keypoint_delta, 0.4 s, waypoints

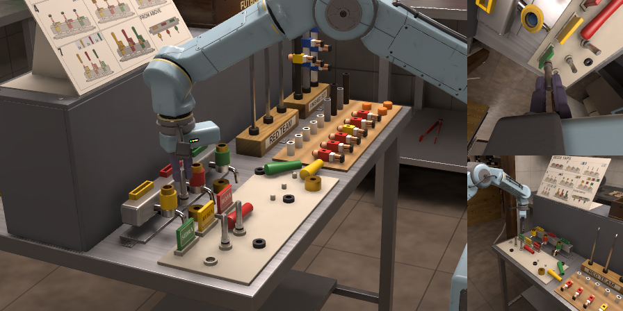R -124 584 1295, 0 100 0, 92 0 40, 10. Base. Camera 741, -2 39 92, 100 4 0

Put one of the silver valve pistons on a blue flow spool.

R465475558503499502495500498 B500500500
